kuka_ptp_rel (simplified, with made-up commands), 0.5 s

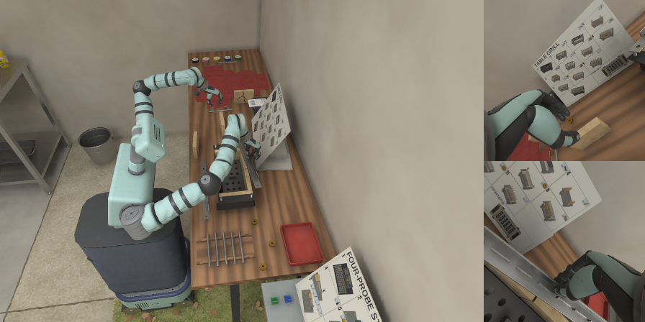R joints 126 18 -62 54 118 -131 107, 596 67 1042, -20 -13 -97, 98 -6 -19, 0, tips 11 32 105, 20 41 105, 4 44 105. L joints 73 126 -35 108 132 -84 52, 460 450 1081, 0 0 -100, -98 -18 0, 28, tips 12 -19 104, 17 -60 105, 4 -60 106. Torso joints 124. Base. Camera 432 -904 2026, 9 69 -72, 99 -13 0

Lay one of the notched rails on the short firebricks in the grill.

R: PTP_REL {A1 0.37, A2 -1.42, A3 -0.63, A4 -3.25, A5 3.33, A6 -2.13, A7 0.62}
